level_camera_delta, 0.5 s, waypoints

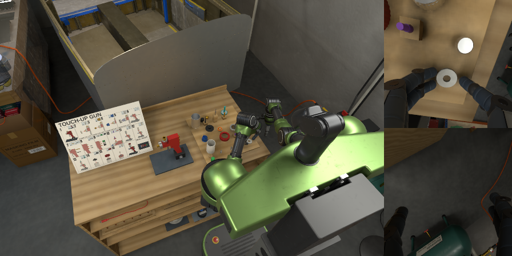R 506 1363 1079, 3 95 31, 2 -31 95, 126, tips 0 -75 146, 12 74 147, -12 74 147. L 323 1161 808, 0 100 0, 90 0 44, 35, tips 0 27 145, 12 -26 147, -12 -26 146. Base. Camera 2066, -1 79 61, 100 1 0

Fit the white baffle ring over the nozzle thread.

R500499500 L500500500499499499487t500490498i500508499m500508499 B499500500
